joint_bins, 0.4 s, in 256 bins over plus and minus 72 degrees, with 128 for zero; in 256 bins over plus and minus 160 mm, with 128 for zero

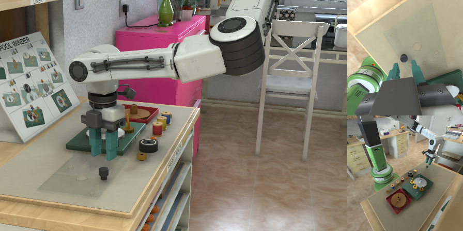R joints -92 68 105 97 -66 -79 -83, 663 251 87, 0 -1 -100, 96 -30 0, 35. Torso joints 513. Base. Camera 281 1294 554, 19 -93 -32, -98 -21 3

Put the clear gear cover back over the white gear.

128 126 129 126 130 130 128 94 128 128 128 128
